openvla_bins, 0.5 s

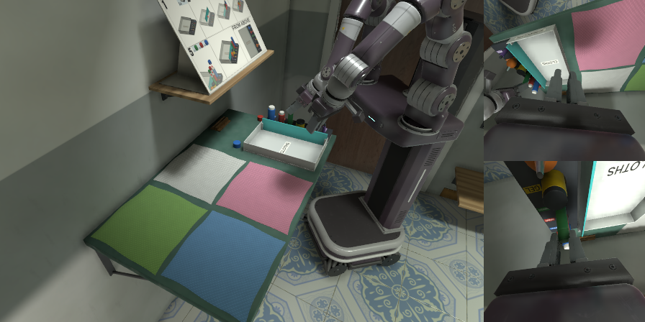R 208 -217 1189, -53 44 72, -46 57 -68, 21. L 224 -106 891, -21 52 83, -80 40 -45, 15. Base. Camera 704, -1 -77 -64

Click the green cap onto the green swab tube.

128 130 129 128 128 128 30 128 128 128 128 128 128 41 128 128 128
